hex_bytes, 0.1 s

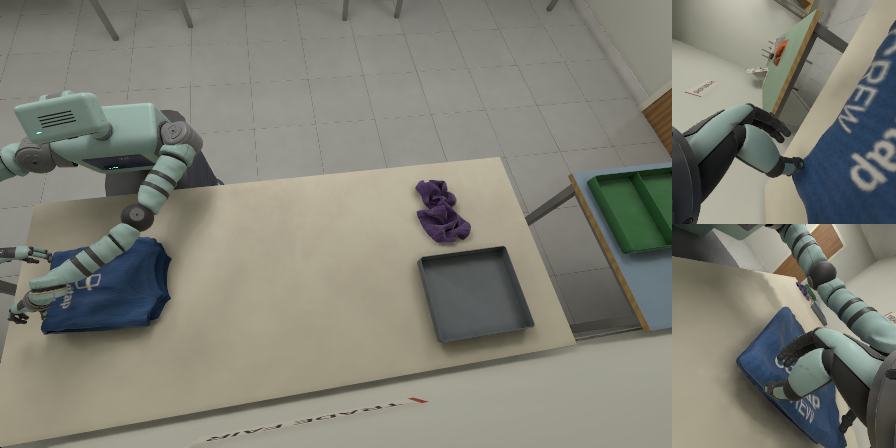R -892 1109 330, 20 98 -3, 96 -19 19, 34, tips 12 16 105, 18 62 105, 3 63 105. L -853 1108 145, -15 92 -36, 97 21 13, 33, tips 13 -17 104, 18 -62 105, 3 -63 105. Base. Camera 1202, 6 92 40, 100 -6 0

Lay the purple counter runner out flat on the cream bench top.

81A81378985280885B8118008008008008008008008008008027FE78980C7FD800807800800800800800800800800800800800800
